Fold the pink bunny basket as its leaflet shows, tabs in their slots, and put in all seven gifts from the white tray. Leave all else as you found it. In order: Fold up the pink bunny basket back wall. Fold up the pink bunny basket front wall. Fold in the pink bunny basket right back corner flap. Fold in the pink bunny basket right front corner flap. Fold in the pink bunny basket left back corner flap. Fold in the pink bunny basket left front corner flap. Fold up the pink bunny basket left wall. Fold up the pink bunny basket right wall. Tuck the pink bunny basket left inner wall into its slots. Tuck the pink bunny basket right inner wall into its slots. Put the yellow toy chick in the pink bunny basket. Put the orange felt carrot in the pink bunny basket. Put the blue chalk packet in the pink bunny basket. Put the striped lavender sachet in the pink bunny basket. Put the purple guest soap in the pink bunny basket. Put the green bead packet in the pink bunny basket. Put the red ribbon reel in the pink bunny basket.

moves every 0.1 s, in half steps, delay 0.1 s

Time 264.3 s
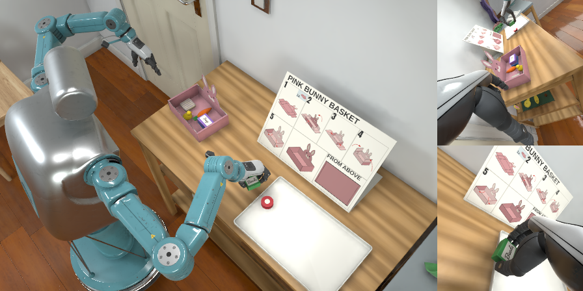C556 R503795415502600501591498541040t515516625i521571626m504571625e453753336 L406787540499600500413499549072t515512623i516394623m507456575e317752564

R428490620500494500500
R426496619502492501500
R425496621502492501500
R425496621499492502500e554494637
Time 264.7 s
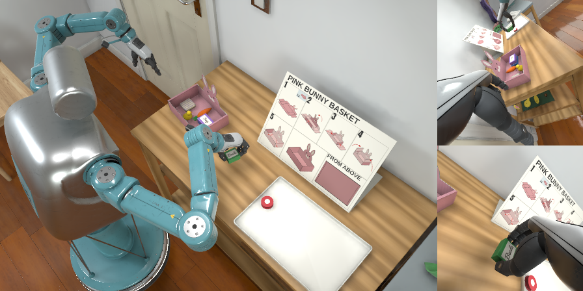C556 R487793440502600501589498545040t515516625i521571626m504571625e469753355 L406788541499600500413499549072t515512623i516394623m507456575e317752563

R425498621500492500500e540490644
R425500621500494500500e526494648
R425502621502494501500e508496649
R427506622502492501500e493498645
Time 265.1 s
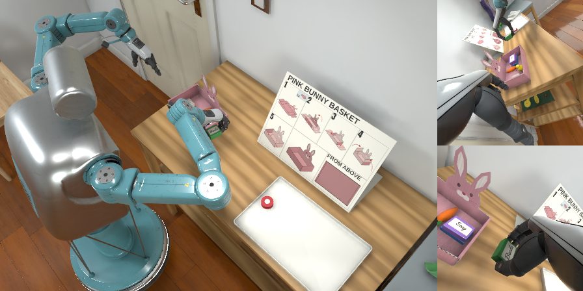C556 R472792466502600501587498550040t515516625i521571626m504571625e478752385 L406788541499600500413499549072t515512623i516394623m507456575e317752563

R427510622500492500500e480502640
R428516620500492500500e467506635
R428518620502492501500e455506626
R429518621502492501500e443508619
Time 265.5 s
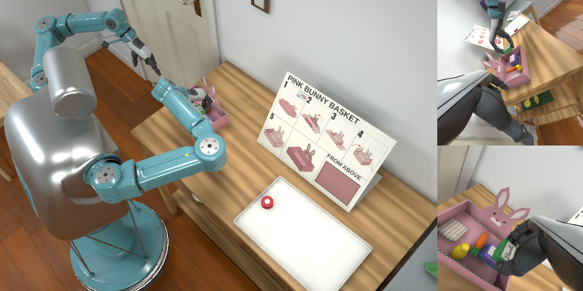C556 R456794492501600500584499554040t515516625i521571626m504571625e474752416 L406788541499600500413499549072t515512623i516394623m507456575e317751563

R433516618503492499500e436508608
R455512577e454506568
R482506530
hold
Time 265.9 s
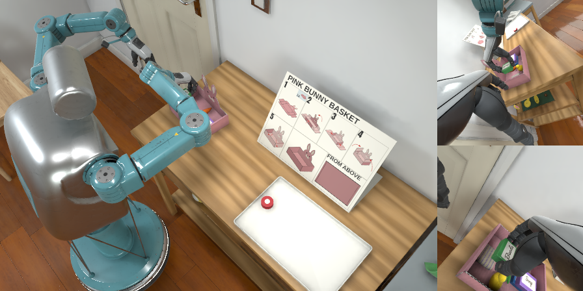C556 R443798514502600501582498558040t515516625i521571626m504571625e462753437 L406788541499600500413499549072t515512623i516394623m507456575e317751563

hold
Rt502514498m501494498
hold
hold
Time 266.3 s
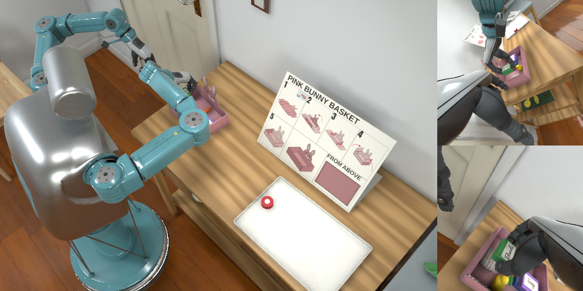C556 R443798515501600502581498558040t516516625i521571626m504571625e462753438 L406788541499600500413499549072t515512623i516394623m507456575e317751563

R501500498
hold
hold
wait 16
R508526507
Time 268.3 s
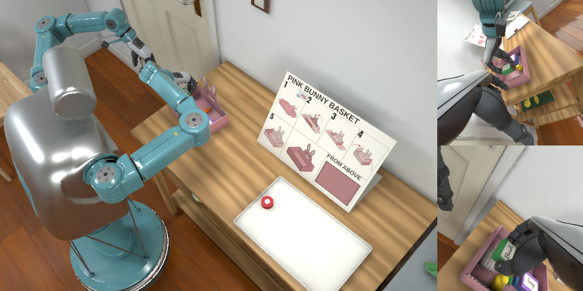C556 R443798514501600502581498558040t517516625i521571626m505571625e463753437 L406787541499600500413499549072t515512623i516394623m507456575e317751563

R514550514497500501500
R513560511
R505556504
R500540500
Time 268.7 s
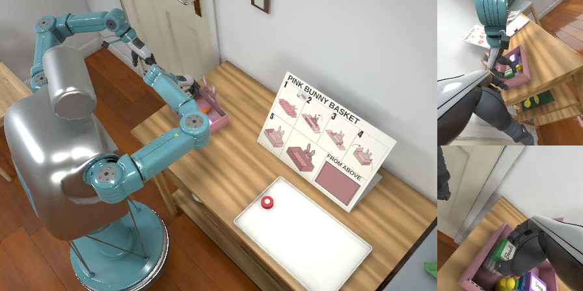C556 R445806516501600500581499558040t517516625i521571626m505571625e462758438 L406788541499600500413499549072t515512623i516394623m507456575e317751563

R500522500
hold
hold
R500500500
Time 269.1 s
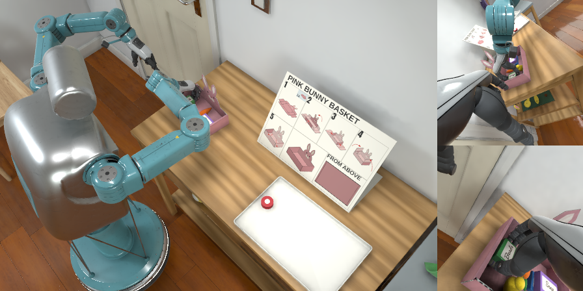C556 R445812516501600500581499558040t517516625i521571626m505571625e462761438 L406787541499600500413499549072t515512623i516394623m507456575e317751563

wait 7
Rt500514498
hold
Rt500509499i499494499m500497499
Rt500502500i500499500m500499500
Rt500499500i500501500m500501500
R500498500t500499500i500502500m500502500
R500488500t500498500i500502500m500502500e502486501
R498468499t500498500i500502500m500503500
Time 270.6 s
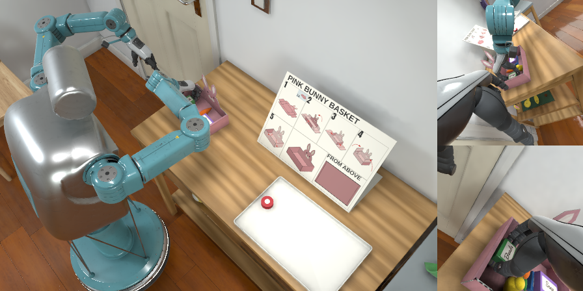C556 R445811516501600500581499558044t516514625i521573626m504573625e462761438 L406787541499600500413499549072t515512623i516394623m507456575e317751563

R497448492t500494500i500509500m500508500
R497432475t499490500i500514500m500514500
R510434448501500498500t499491500i500514500m500513500
R538454414t499495499i500508499e549474423
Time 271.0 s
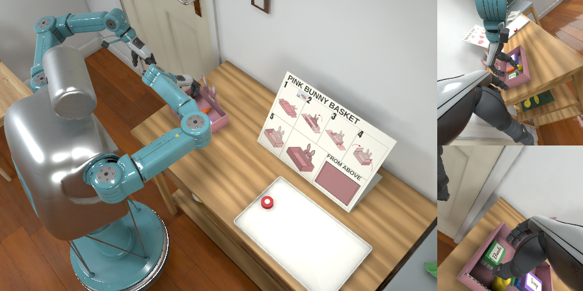C556 R445800513501600501581498558062t516507625i521584626m504583625e463755437 L406787541499600500413499549072t515512623i516394623m507456575e317751563

R562474389m500504500e560484390
R574482376e558492368
R576484375497502501500t500501500e543496362
R576486377e531496355
